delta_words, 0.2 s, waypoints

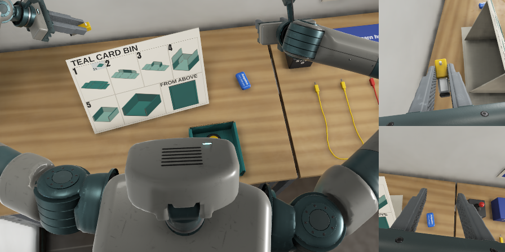R 222 896 634, -7 73 68, 99 0 10, 56. L -342 1033 719, 64 71 28, 40 1 -92, 21. Base. Camera 2096, 0 94 35, 100 0 0

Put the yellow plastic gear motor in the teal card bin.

R right 0 L right 24 up 52 near 33 tipnear 1 cw 2 close 9 B500500500
